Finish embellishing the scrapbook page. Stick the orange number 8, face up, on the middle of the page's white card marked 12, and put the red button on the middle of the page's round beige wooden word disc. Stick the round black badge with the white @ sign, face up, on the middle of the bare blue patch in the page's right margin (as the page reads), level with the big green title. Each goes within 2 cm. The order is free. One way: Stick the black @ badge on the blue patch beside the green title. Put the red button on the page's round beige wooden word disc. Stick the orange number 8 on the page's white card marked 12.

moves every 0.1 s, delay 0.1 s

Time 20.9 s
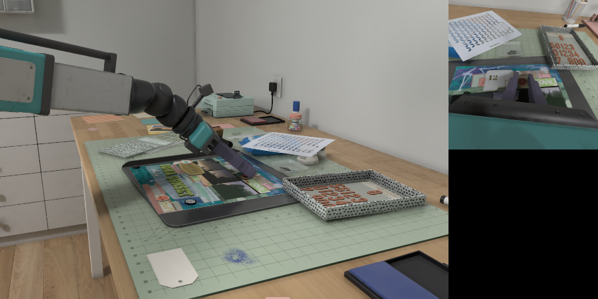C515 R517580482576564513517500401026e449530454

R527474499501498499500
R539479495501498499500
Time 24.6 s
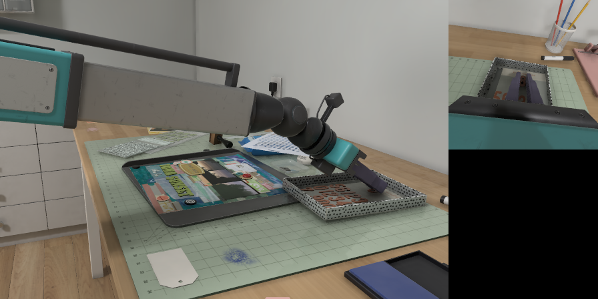C515 R583578454576558527533500406016e508532424

R500484500
hold
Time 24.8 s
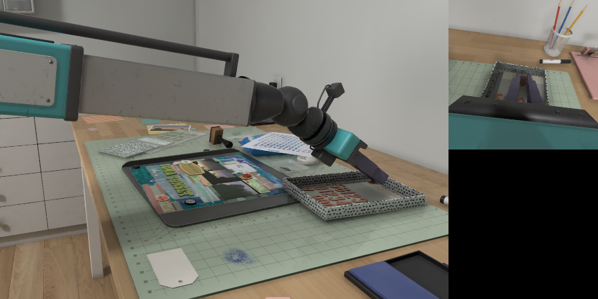C515 R583573454576559527533500406016e508528424

hold
hold
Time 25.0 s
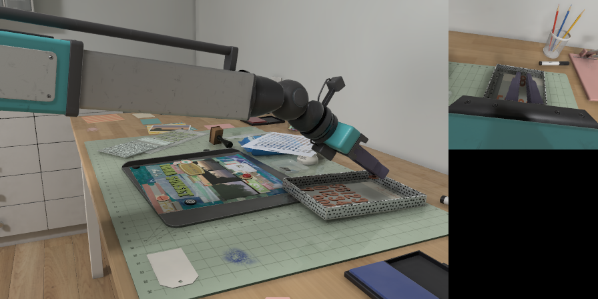C515 R583571454576559527533500406016e508526424

R491499509
R481499519
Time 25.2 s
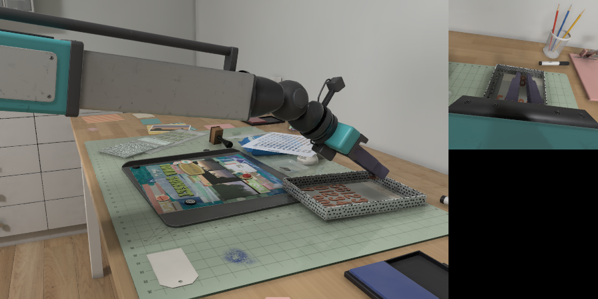C515 R583571454576558527533500406016e508526424

R470499528499499501500
R464499533
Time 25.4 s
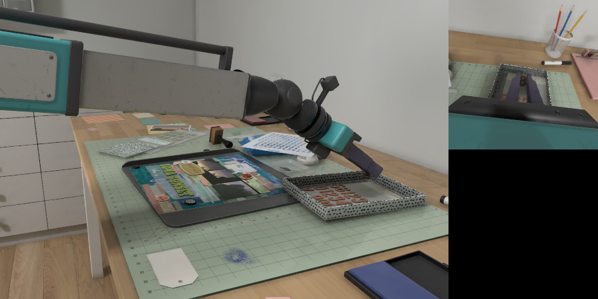C515 R579571458577558527533500406016e504526427

R461499535
R459499534500499500500
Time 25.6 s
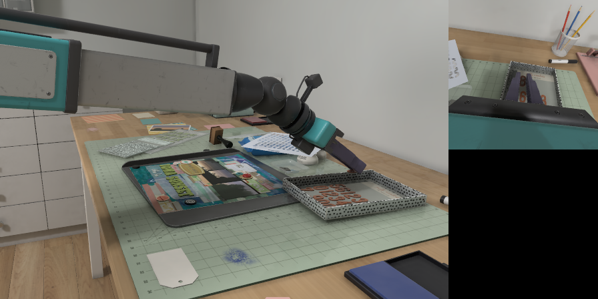C515 R572571465576559527534500406016e498525432

R458499532
R457499531500499501500
